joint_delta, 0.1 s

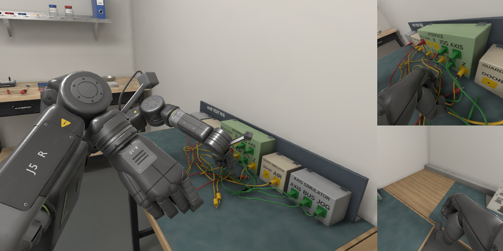R joints 162 63 -89 114 89 -111 108, 442 -313 272, 40 27 -88, 56 -83 0, 13, tips 17 27 106, 17 67 107, 6 43 74, -10 41 66, -22 39 59. L joints 130 12 -114 70 79 -97 145, 685 146 36, 37 -2 -93, -7 -100 0, 14, tips 17 -27 106, 17 -67 108, 6 -43 74, -10 -40 66, -22 -39 59. Torso joints 117. Base. Camera 407 -646 531, 12 93 -35, 99 -12 2

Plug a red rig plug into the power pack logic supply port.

R500500500500500500500499t500500500i500500500m500500500r500500500l500500500 L497497499495501498503499t501498500i500502500m500500500r500500500l500500500 B500500500
